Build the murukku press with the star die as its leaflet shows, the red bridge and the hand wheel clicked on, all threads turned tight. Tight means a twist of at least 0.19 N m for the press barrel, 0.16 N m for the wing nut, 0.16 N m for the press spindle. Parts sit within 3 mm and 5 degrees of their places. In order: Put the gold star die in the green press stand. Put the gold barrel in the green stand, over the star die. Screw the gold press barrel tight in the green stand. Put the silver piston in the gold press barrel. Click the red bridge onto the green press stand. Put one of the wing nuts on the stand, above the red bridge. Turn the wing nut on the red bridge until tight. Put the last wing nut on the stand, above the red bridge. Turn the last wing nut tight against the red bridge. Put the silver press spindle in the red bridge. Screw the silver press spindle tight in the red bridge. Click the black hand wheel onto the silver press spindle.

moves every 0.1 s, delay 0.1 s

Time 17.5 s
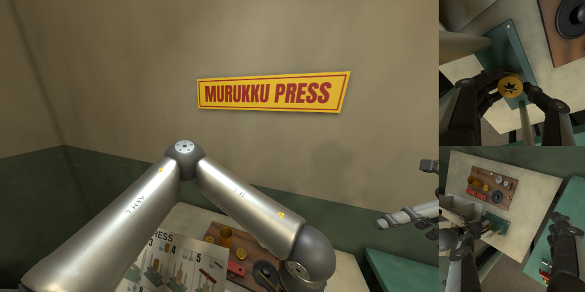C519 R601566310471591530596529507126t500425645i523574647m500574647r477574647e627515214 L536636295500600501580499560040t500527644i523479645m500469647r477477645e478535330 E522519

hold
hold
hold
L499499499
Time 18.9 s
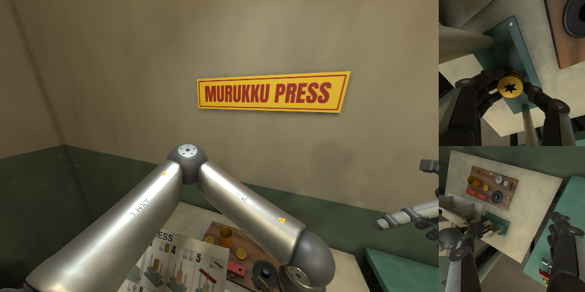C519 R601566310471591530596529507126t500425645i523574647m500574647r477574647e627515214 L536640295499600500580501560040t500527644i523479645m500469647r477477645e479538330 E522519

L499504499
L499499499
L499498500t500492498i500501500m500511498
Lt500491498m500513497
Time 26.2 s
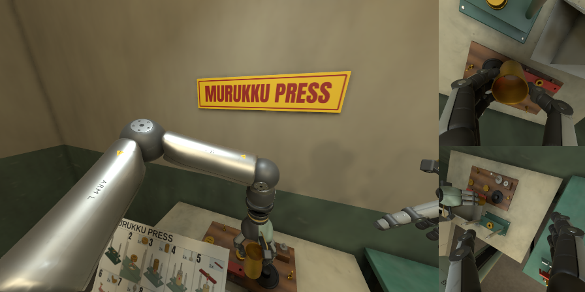C519 R601566310471591530596529507126t500425645i523574647m500574647r477574647e627515213 L527619331499600501400499501052t500533644i523471646m500463647r477471646e456523331 E522519

L520494456499482499500e523500495
L518494454500483499500e523501495
L514496452500484500500e523501494
L506501451500486500500e521503495
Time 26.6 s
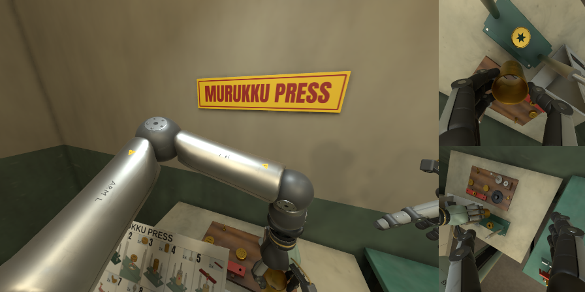C519 R601566310471591530596529507126t500425645i523574647m500574647r477574647e627515213 L536617312499600500403499476052t500533644i523471646m500463647r477471646e466522328 E522519

L499505454500489500500e516505498
L495507464499493500500e511506500
L493507477e506505501
L495504489
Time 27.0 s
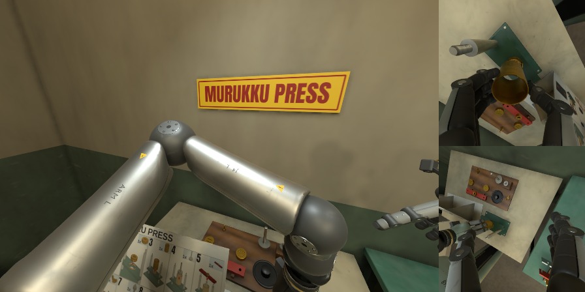C519 R601566310471591530596529507126t500425645i523574647m500574647r477574647e626515214 L536620295499600500407499463052t500533644i523471646m500463647r477471646e474523326 E522519

L497501496
hold
hold
hold
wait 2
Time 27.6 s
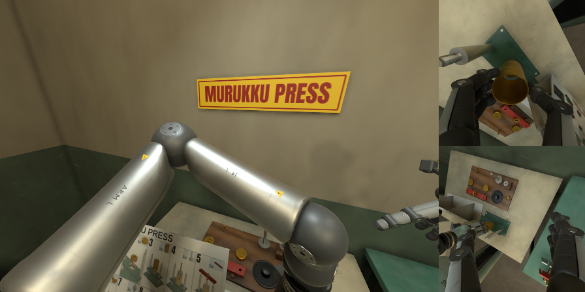C519 R601566310471591530596529507126t500425645i523574647m500574647r477574647e627515214 L535621293499600500407499463052t500533644i523471646m500463647r477471646e474524327 E522519

L498499500
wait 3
L498499500501500499500
L498501501
L498503501501499499500
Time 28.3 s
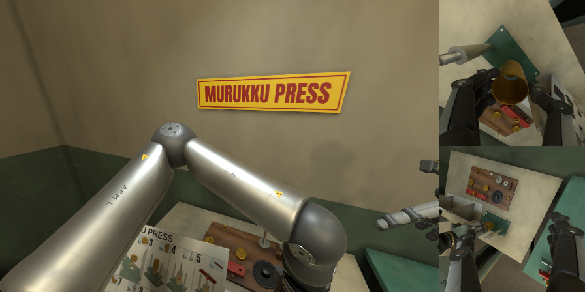C519 R601566310471591530596529507126t500425645i523574647m500574647r477574647e627515214 L535621294499600500407499463052t500533644i523471646m500463647r477471646e474524327 E522519

L499503500
L499503500
L499504500
L498504499
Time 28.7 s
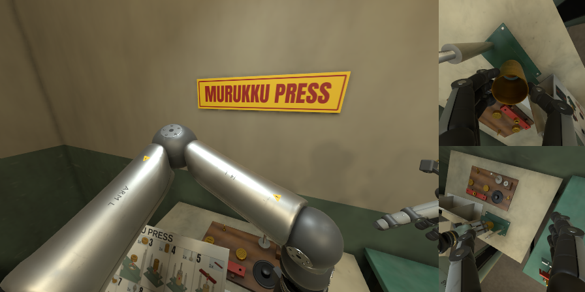C519 R601566310471591530596529507126t500425645i523574647m500574647r477574647e627515214 L535623294500600501408500462052t500533644i523471646m500463647r477471646e474526327 E522519

L498503499
L499503499
L499504499
L499504500
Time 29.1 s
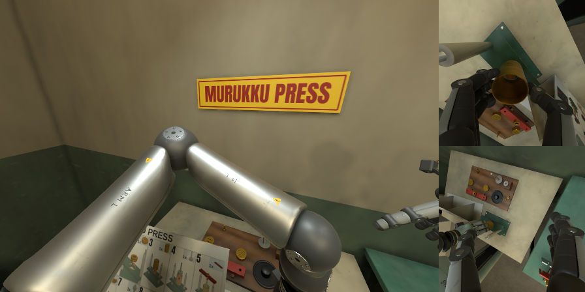C519 R601566310471591530596529507126t500425645i523574647m500574647r477574647e627515214 L535626294500600501408500462052t500533644i523471646m500463647r477471646e475527328 E522519

L499498500
hold
hold
hold
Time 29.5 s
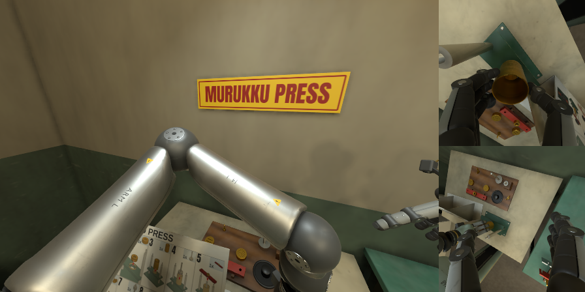C519 R601566310471591530596529507126t500425645i523574647m500574647r477574647e627515214 L535626294500600501408500462052t500533644i523471646m500463647r477472646e475527328 E522519

hold
hold
L499499501499524500500t500471491i500514496r500512497
L499499502499548500500
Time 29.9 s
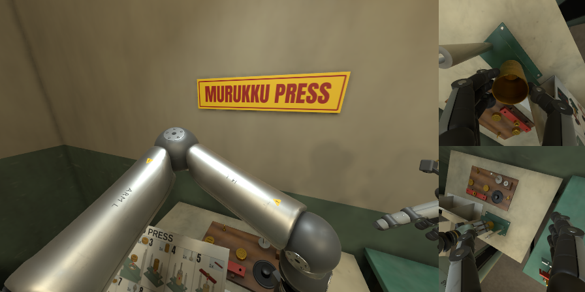C519 R601566310471591530596529507126t500425645i523574647m500574647r477574647e627515214 L535626294500600501408501462052t500533644i523471646m500463647r477472646e475527328 E522519

L499499502500558500500e500490495
L500499502501558500500
L500499502501559500500e502488493
L500499501501559500500
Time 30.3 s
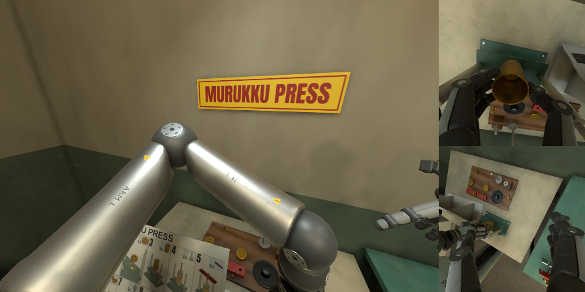C519 R601566310471591530596529507126t500425645i523574647m500574647r477574647e627515214 L535626295500600500407500538052t500533644i523471646m500463647r477472646e474524327 E522519

L500499501501559500500e502488492
L500499501500559500500
L500498501500559499500e501489492
L500499500501558499500
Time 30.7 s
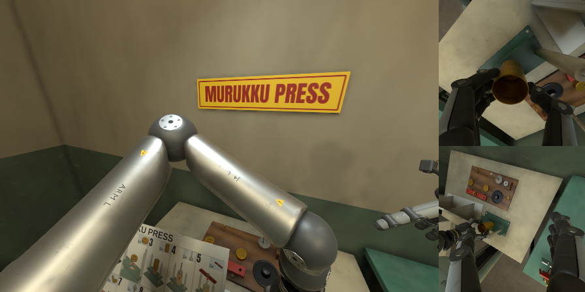C519 R601566310471591530596529507126t500425645i523574647m500574647r477574647e627515214 L535626295500600500470500595052t500533644i523471646m500463647r477472646e475519324 E522519

L500499500501559499500e504488490
L500499500501559500500
L500499500501559499500
L499498500501559499500e503488489
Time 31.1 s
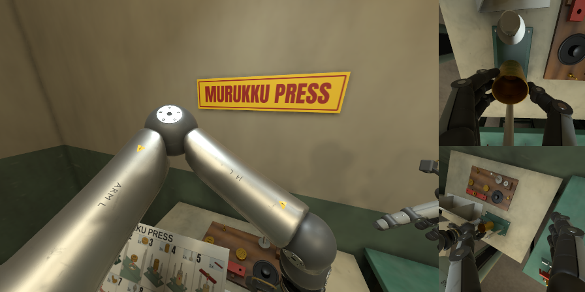C519 R601566310471591530596529507126t500425645i523574647m500574647r477574647e627515214 L536626295500600499553501585052t500533644i523471646m500463647r477472646e476515320 E522519

L499499499501559499500
L499499499501559499500
L499498500501558499500e503489488
L498499500501557499500
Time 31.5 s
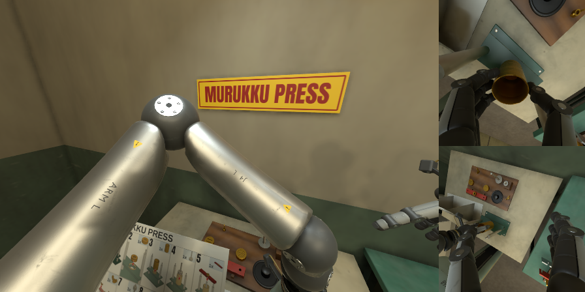C519 R601566310471591530596529507126t500425645i523574647m500574647r477574647e627515214 L536626295499600500599501513052t500533644i523471646m500463647r477472646e477510316 E522519

L498499500501559499500e503489487
L498499500500558499500
L498499500500558499500
L498499500500559499500e503489487
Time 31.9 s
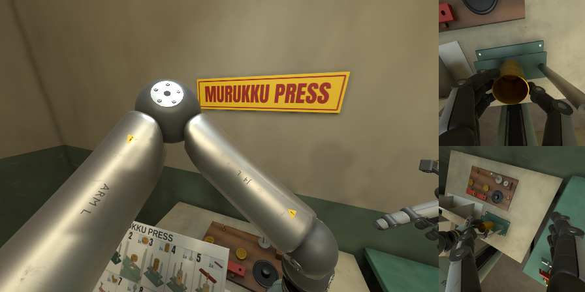C519 R601566310471591530596529507126t500425645i523574647m500574647r477574647e627515214 L536626294499600500575501434052t500533645i523472646m500463647r477472646e478505311 E522519

L498499500500559499500
L498500501500559499500t500478494i500510497m500516497r500509498
L498500501500558499500t500492498i500503499m500505499r500503499
L499500501500554499500t500500499i500499500m500499500r500499500e504492487
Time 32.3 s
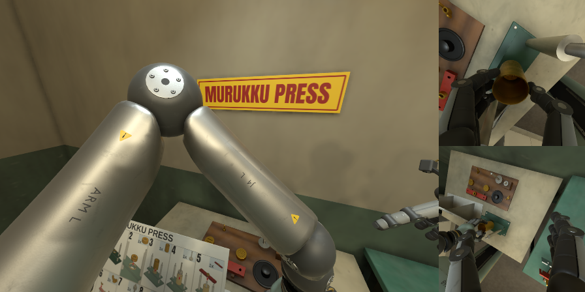C519 R601566310471591530596529507126t500425645i523574647m500574647r477574647e627515214 L535626294499600500497500400052t500534645i523472646m500464647r477472646e480501305 E522519

L499500501500534499500t500500499
L499499500500512499500t500499500i500499500m500499500r500498500
L498499500500502500500t500499500i500498500m500498500
Lt500501500i500496500m500496500r500496500
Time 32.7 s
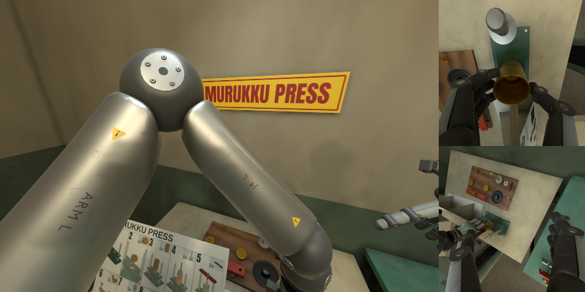C519 R601566310471591530596529507126t500425645i523574647m500574647r477574647e627515214 L535626294500600500448500415056t500537644i523471646m500463647r477471646e480498301 E522519

Lt500505500i500491500m500493500r500491500
L499500499t500507500i500490500r500490500
Li500492501m500497500r500492501
L499499499500496500500t500503501m500499500
